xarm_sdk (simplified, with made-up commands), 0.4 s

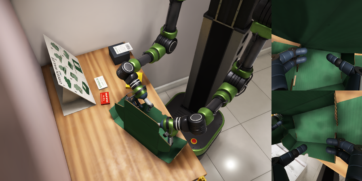R 514 -73 98, 15 41 -90, -2 -91 -42, 44, tips 0 -32 130, 12 31 131, -12 29 129. L 608 72 85, 56 -30 -77, -2 -94 35, 46, tips 0 32 130, 12 -30 130, -12 -31 131. Base. Camera 1060 364 1158, -46 -41 -79, -66 75 -1
right.set_servo_cartesian([514.3, -73.0, 97.6, -155.1, -7.4, -4.8])
right.set_gripper_position(298)
right.move_thumb(0.0, -31.8, 129.5)
right.move_index(11.5, 30.6, 130.9)
right.move_middle(-11.5, 28.6, 129.4)
left.set_servo_cartesian([608.1, 71.9, 85.0, 155.5, -31.7, 12.4])
left.set_gripper_position(309)
left.move_thumb(0.0, 32.1, 129.7)
left.move_index(11.5, -30.5, 130.3)
left.move_middle(-11.5, -31.2, 130.6)
base.move(0.0, 0.0, 0.0)

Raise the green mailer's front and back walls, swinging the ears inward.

right.set_servo_cartesian([556.3, -74.6, 68.1, -154.4, -10.7, -6.7])
right.set_gripper_position(313)
right.move_thumb(0.0, -32.0, 129.6)
right.move_index(11.5, 30.8, 130.9)
right.move_middle(-11.5, 32.6, 131.4)
left.set_servo_cartesian([607.6, 72.0, 74.6, 154.2, -31.2, 13.0])
left.set_gripper_position(349)
left.move_thumb(0.0, 32.5, 130.2)
left.move_index(11.5, -30.3, 130.8)
left.move_middle(-11.5, -42.3, 134.6)
base.move(-0.1, 0.0, 0.0)
